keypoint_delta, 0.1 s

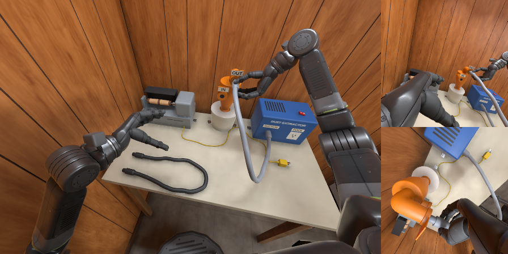R 184 303 515, -91 32 27, 28 95 -15, 19, tips 14 32 124, 24 65 126, 5 67 126, -13 64 123, -28 60 109. L -83 320 300, 82 48 30, 18 28 -94, 96, tips 15 12 123, 21 -106 124, 4 -106 125, -13 -107 122, -28 -104 102. Base. Head -9 46. Camera 1463, 0 72 69, 100 0 0

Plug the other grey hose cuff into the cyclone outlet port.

R501500506505516499496487503t509550468i496469486m500481492r501489496l500499500 L500500500500500500500500500 B500500500
